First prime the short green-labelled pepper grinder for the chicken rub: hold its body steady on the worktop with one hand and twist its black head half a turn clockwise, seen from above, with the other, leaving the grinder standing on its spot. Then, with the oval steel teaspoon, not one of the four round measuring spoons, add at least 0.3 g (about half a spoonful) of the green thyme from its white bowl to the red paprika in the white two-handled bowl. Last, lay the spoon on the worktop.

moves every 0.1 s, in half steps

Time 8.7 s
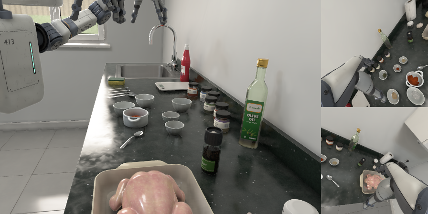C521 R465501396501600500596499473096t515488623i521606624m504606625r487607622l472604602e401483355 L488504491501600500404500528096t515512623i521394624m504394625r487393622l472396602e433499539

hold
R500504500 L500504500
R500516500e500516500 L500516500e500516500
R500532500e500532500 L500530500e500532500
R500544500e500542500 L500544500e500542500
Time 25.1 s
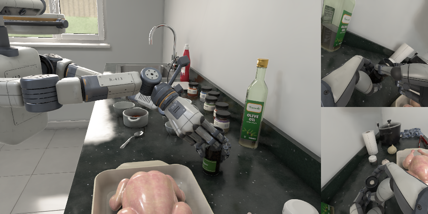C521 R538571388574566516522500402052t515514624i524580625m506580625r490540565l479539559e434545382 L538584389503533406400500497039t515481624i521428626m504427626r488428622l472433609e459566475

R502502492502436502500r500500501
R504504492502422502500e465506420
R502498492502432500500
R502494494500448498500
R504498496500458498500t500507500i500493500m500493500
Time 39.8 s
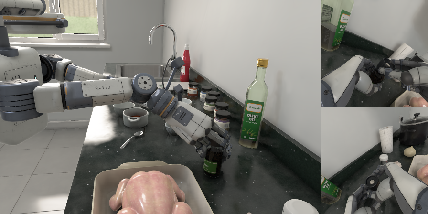C521 R538570387564566539552500415041t515519624i524575625m507576625r490543556l478542551e429544369 L538584388503533406400500497042t515482624i521425625m504425626r487428622l473429609e459566473

Rt500488500i499511500m500511500r500498504l500499502 Lt500516500i500484500m500485500r500483500l500482500
Rt500490500i500508500m500510500r500499503l500498505 Lt500514500i500488500m500489500
Rt500494500i500504500m500504500r500498507l500499504 Lt500508500i500494500m500494500r500490500l500489499
Ri500499500m500498500r500500504
Rt500501500r500500504l501499503 Lt500498500
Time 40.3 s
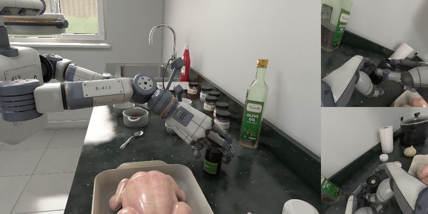C521 R539571387564566539552500415061t514509624i524584625m507585625r490541562l478540556e429545369 L538584387503533406400500497068t515495624i521412626m504412626r487412622l473410609e458566473

Rr500500502
Rr500500502l501499503
Rr500500502l500500502
Rr500500502
Rr500499501
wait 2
R496496498
R494488496
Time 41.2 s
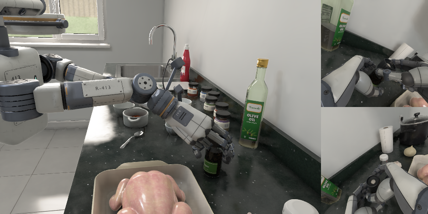C521 R538570387564566539552500415059t514510624i524583626m507584625r490540566l479539559e429544369 L538584387503533406400500497066t515494624i521412626m504413626r487412622l473410609e458566473

R490474492 L500498504
R484464490 L500494510
R478454486 L500488520
R472452480 L498482530
R464454470e470472462 L496476542
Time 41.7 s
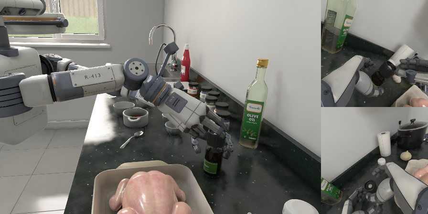C521 R533560383565565539552500415059t514510624i524583626m507583625r490540566l479539559e425540363 L538582391503533406400500496066t515494624i521412626m504413626r487412622l473410609e460564479

R454460459 L495474550
R439468445 L489474552
R429474435 L483476552
R423478429 L475482548
R419482429e421498441 L470488542
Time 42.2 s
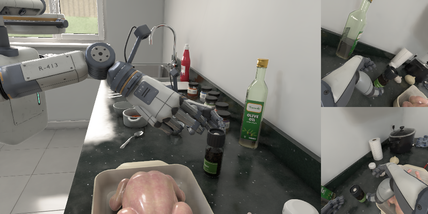C521 R516551368565565539552500414059t514510624i524583626m507583625r490540566l479539559e409537347 L535576406504533406400500496066t515494624i521412626m504413626r487412622l473410609e461557498

R417488431e415502447 L476492528498502502500
R415490431e411508453 L484496518
R415492431 L492498508
R415490433
R423492439
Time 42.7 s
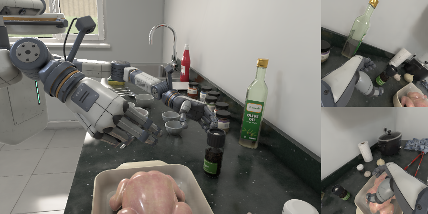C521 R493548348565565539552500414059t514510624i524583626m507583625r490540566l479539559e385539335 L531574410503533405400499497066t515494624i521412626m504413626r487412622l473410609e460557505

R437494449
R456496465
R472496478
R488498490
hold
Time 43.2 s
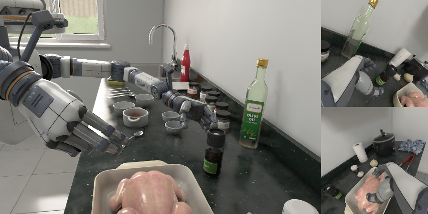C521 R481547340565565539552500415059t514510624i524583626m507583625r490540566l479539559e374542333 L531574410503533405400499497066t515494624i521412626m504413626r487412622l473410609e460557505

hold
R500496500 L500496500
R500484500e498480500 L500484500e500488500
R500468500e498462500 L500466500e500470500
R500456500e500456500 L500456500e500458500
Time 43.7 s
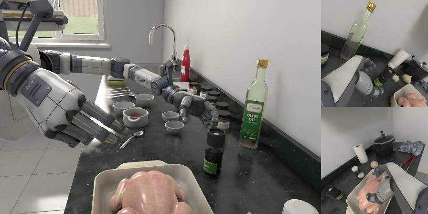C521 R481542340565565539552500415059t514510624i524583626m507583625r490540566l479539559e374538333 L531569410503533405400500497066t515494624i521412626m504413626r487412622l473410609e460553505

R500448500e504456500 L500448500e500454502
R500448500e504456500 L500448500e500454502
R500454500e502456500 L500454500e500454502
R500464500e500458500 L500462500e500460500
R500466500e498460500 L500466500e500462500
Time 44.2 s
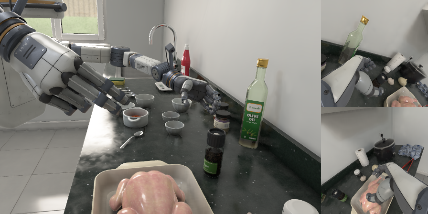C521 R481529340564565539552500415059t514510624i524583626m507583625r490540566l479539559e374526333 L531556410503533405400499497066t515494624i521412626m504413626r487412622l473410609e460541505

R500472500e498464500 L500474500e500466500
R500486500e498480500 L500486500e498480500
hold
hold
hold
hold
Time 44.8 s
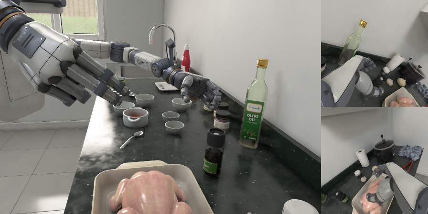C521 R481527340565565539552500415059t514510624i524583626m507583625r490540566l479539559e374521333 L531554410503533405400499497066t515494624i521412626m504413626r487412622l473410609e460537505

hold
Lt500501500i499498500m500504499r500501499
Lt500507500i498492500m500522491r500515496l500505501
Lt500513500i496486499m501537473r501537482l504531498
Lt500516499i495486499m502536457r503545458l507550478
Lt500512498i496490498m502521463r503531452l506543456
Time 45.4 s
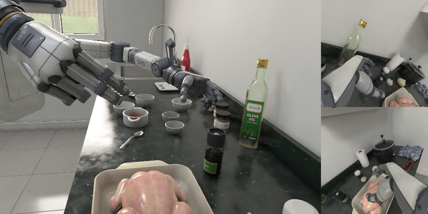C521 R481527340565565539552500415059t514510624i524583626m507583625r490540566l479539559e374521333 L531554410503533405400499497067t515506624i517399625m505449599r488449603l476442606e460537505

Lm501508479r502512467l502519455
Lm500502493l499501471
Lt500501500m500501494l499497491
Lr500499496l501499497
Lr500499496l501500499
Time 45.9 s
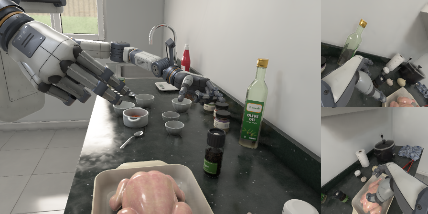C521 R481527340565565539552500415059t514510624i524583626m507583625r490540566l479539559e374521333 L531554410503533405400499497072t515513623i515394624m506457575r490460569l478461561e460537505

Lt500491501i500504501
L494500504t500488502i500511502
L490502510t500486501i500515501
L480504522t500489497i500514495
L472506532t500489491i500511490
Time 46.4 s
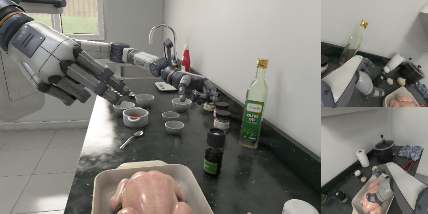C521 R482527340565565539552500415059t514510624i524583626m507583625r490540566l479539559e374521333 L529554413503533406400499497049t515497624i515411625m506457574r490460566l479461560e459538508

L464504540500500498500t501488483i501512483
L459506546t501491485i501510487
L459506544t501489490i501510492
L464506538t501489496i501510498
L474504526t501489499i501505500
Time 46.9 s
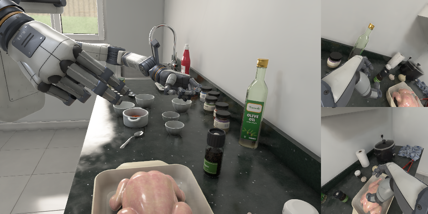C521 R481527340565565539552500415059t514510624i524583626m507583625r490540566l479539559e374521333 L519556424504533406400501496023t517480607i517428608m506457574r490460566l479461560e452543523

L484502516t501492500i501505500
Lt499500500i500502499
Lt500499498i501508497m501500498r500500498l500500498
Lt500500499i500503500m501500500r500500499l500500499
L500500500t501497500i500501501l500500501
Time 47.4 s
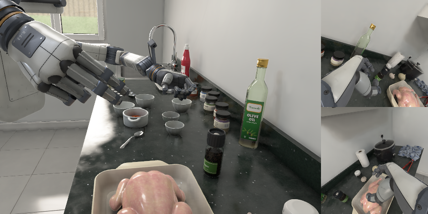C521 R481527340565565539552500415059t514510624i524583626m507583625r490540566l479539559e374521333 L517556426504533406400500496012t517474605i518436606m506457573r490460565l479461559e450544525

Lt501494499i501504499m500499500l501500500
L500498498500500498500t500499500i500502500m500500501l500500501
L500496492500504492500t500500501i500499501r500500501
L500490482502508484500t500502501
L500484470504512474500e512490484
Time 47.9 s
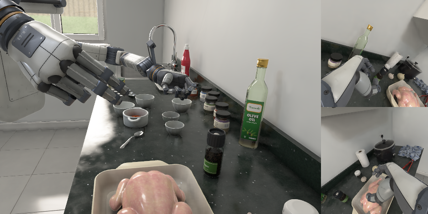C521 R481527340565565539552500415059t514510624i524583626m507583625r490540566l479539559e374521333 L517555425503533406400507499010t517471606i518435608m507457574r490460566l479461560e451544524

L498478460504516464500
L491474452505520456500
L483474442507526448500
L473474434507530440500
L461478428509536432500
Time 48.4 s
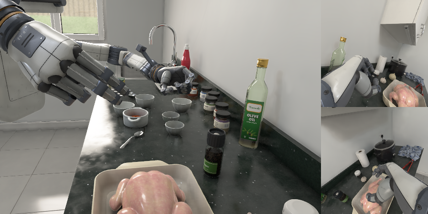C521 R481527340565565539552500415059t514510624i524583626m507583625r490540566l479539559e374521333 L513548410499538408415549521011t518471606i518435608m507457574r490460566l479461560e456542515

L447486425511540426500
L433494423511546422500
L421508425513552418500
L411522431515556414500e513492436
L405538443517560414500
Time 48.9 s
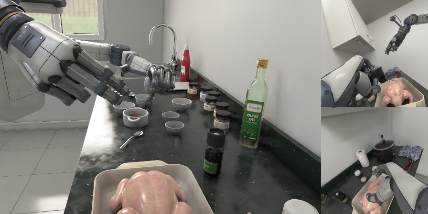C521 R482527340565565539552500415059t514510624i524583626m507583625r490540566l479539559e374521333 L494549390493553416488584554011t518472606i518435608m507457574r490460566l479461560e461539499

L406556459519566416500
L410566477519572420500
L420574495521574424500
L434576513525576428500
L452574531527576436500e491480432
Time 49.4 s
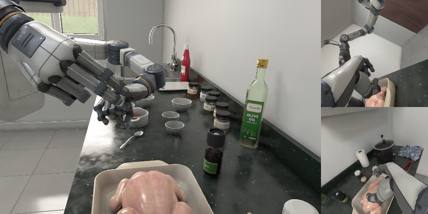C521 R481527340565565539552500415059t514510624i524583626m507583625r490540566l479539559e374521333 L471569386491575434578546542011t518472606i518435608m507457574r490460566l479461560e462533480

Re502502500 L468566542531574444500e487484434
L485556552533570452500e485480438
L499540558536566458500e483480440
L509524560538558466500e479482450
L513510556538550472500e479482452
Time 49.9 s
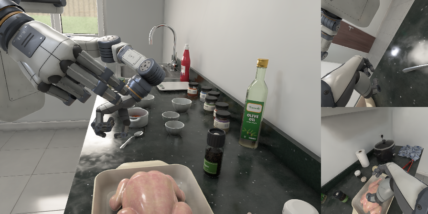C521 R481527340565565539552500415059t514510624i524583626m507583625r490540566l479539559e374521333 L468583399496593462600502493011t518472606i518435608m507457574r490460566l479461560e458529464

L515498552534544478500e483486456
L517490544530536482500e484488468
L514488536528526486500
L510486528522520490500
L508488518516514494500
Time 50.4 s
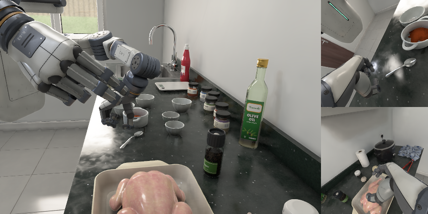C521 R481527340565565539552500415059t514510624i524583626m507583625r490540566l479539559e374521333 L472581413506599492590491457011t518472606i518435608m507457574r490460566l479461560e454525456

L504494510510508496500
L500498504
hold
L500500500
hold
hold
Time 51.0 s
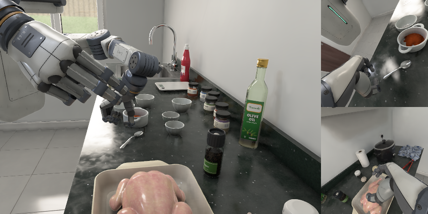C521 R481527340565565539552500415059t514510624i524583626m507583625r490540566l479539559e374521333 L473580415508600496588491453011t518472606i518435608m507457574r490460566l479461560e453525454

L500506500
L500514502
L502528506e506522510
L504540508500498500500e508534510
L504546510e504534508
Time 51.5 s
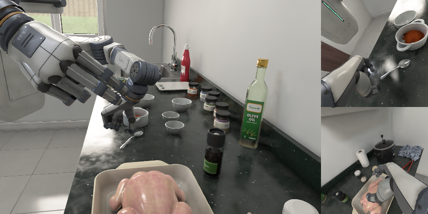C521 R482527340565565539552500415059t514510624i524583626m507583625r490540566l479539559e374522333 L474587416508600496588491454011t518472606i518435608m507457574r490460566l479461560e454529456

L502546508500498500500e504532506
L502544508e502524504
L502538508e502518502
L502532504e498520500
L500526502
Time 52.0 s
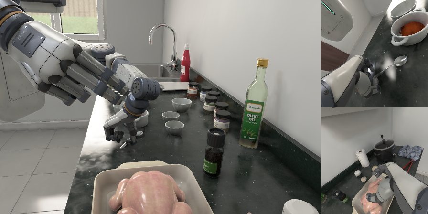C521 R482527340565565539552500415059t514510624i524583626m507583625r490540566l479539559e374521333 L474598418508600496589491455011t518472606i518435608m507457574r490460566l479461560e454536457

L500520500
L500518500
L500514500
L502514500
Li499498502
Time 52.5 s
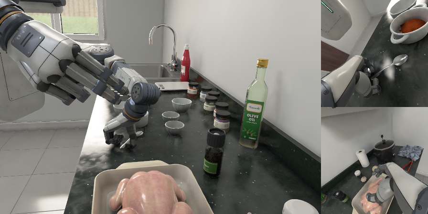C521 R481526340565565539552500415059t514510624i524583626m507583625r490540566l479539559e374521333 L474600418507600496589492455010t518472606i518436606m507457574r490460566l479461560e453538456

hold
Li499498503
L502512498i499497504
Lt500496500i500501503
Lt500495500i500502503
L502510498i500502502
L504510498t500497500i500503502
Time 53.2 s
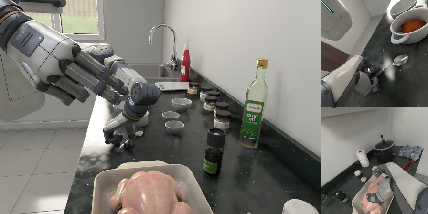C521 R481526340565565539552500415059t514510624i524583626m507583625r490540566l479539559e374521333 L474600418507600497589492454005t518467606i518437606m507457574r490460566l479461560e453538456

Li500503502
Lt500498500
Lt500502499i500499501
Lt500499498i500501500m500500498r500500498l500500498
Lt500496498i500504500m500500497r500500497l501500497
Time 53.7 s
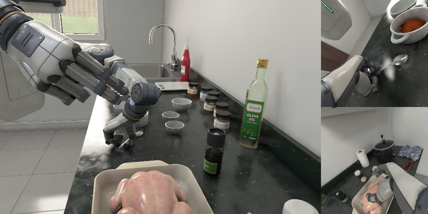C521 R481527340565565539552500415059t514510624i524583626m507583625r490540566l479539559e374521333 L474600418507600497589492455003t518466605i518439605m507457573r490460565l478461559e453538456

Lm500500497
Lm500500497r500500497l501499497
Lt500497499i500503501m500500497r500500497
Lt501500500i500500501m500500497l500500498
L504506500m500500497r500500497l500500498
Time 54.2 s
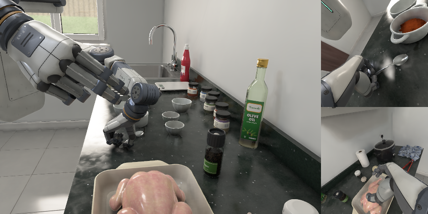C521 R481526340565565539552500415059t514510624i524583626m507583625r490540566l479539559e374521333 L474600418507600496589492455000t518463604i519442605m507457569r490460561l479460555e453538456

L504504500t500499500i500501501r500499498
Lm500499498l500499499
Lm500499499
L502504500r499499500
Lm500500501
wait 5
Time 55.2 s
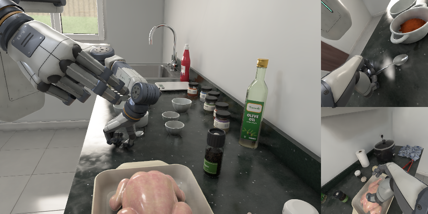C521 R481527340565565539552500415059t514510624i524583626m507583625r490540566l479539559e374521333 L474600418508600496589491455000t518462605i519442605m507456567r490459559l478459554e453538456

L502502500i500502501
L502500500
L502496500
L502492500t500498499
L500484500t500497499i500502499
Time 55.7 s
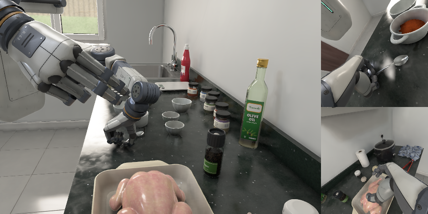C521 R482527340565565539552500415059t514510624i524583626m507583625r490540566l479539559e374521333 L474599418508600496589491455000t518463605i519443607m507456567r490459559l478459554e454537456

L500476500
L500468500i500503499
L500460498
L500458500
L500460500
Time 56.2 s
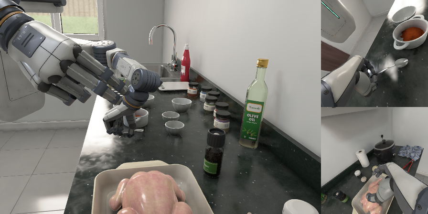C521 R481527340565565539552500415059t514510624i524583626m507583625r490540566l479539559e374521333 L474590418508600496589491455000t517462606i519443607m507456567r490459559l478459554e455532458

L500472500
L500482500
L500492500
hold
hold
